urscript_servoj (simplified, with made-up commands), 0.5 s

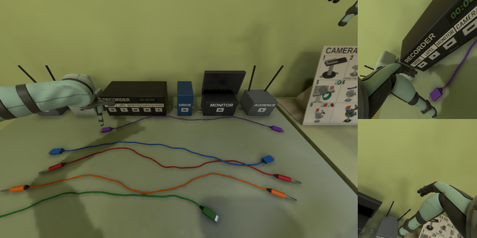R joints 118 92 -59 93 106 -95 78, 561 -362 439, 42 8 -91, 88 -28 38, 81, tips 13 -10 103, 18 89 104, 3 90 105. L joints 96 81 -82 108 89 -91 101, 572 333 94, -5 13 -99, -93 -37 0, 81, tips 13 10 103, 18 -89 104, 3 -90 105. Torso joints 178. Base. Head 0 32. Camera 193 1 446, 72 0 -70, 0 -100 0
right: servoj([2.0610, 1.5975, -1.0374, 1.6238, 1.8573, -1.6584, 1.3562])
right: rq_move(0)
right: set_thumb([0.013, -0.010, 0.103])
right: set_index([0.018, 0.089, 0.104])
right: set_middle([0.003, 0.090, 0.105])
left: servoj([1.6678, 1.4159, -1.4229, 1.8892, 1.5462, -1.5907, 1.7576])
left: rq_move(0)
left: set_thumb([0.013, 0.010, 0.103])
left: set_index([0.018, -0.089, 0.104])
left: set_middle([0.003, -0.090, 0.105])
set_torso([0.178])
set_base([0.000, 0.000, 0.0000])
set_head([0.0017, 0.5599])

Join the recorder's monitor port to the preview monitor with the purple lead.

right: servoj([2.0528, 1.6462, -1.1712, 1.5842, 2.0465, -2.0492, 1.4814])
set_base([0.000, 0.000, -0.0002])
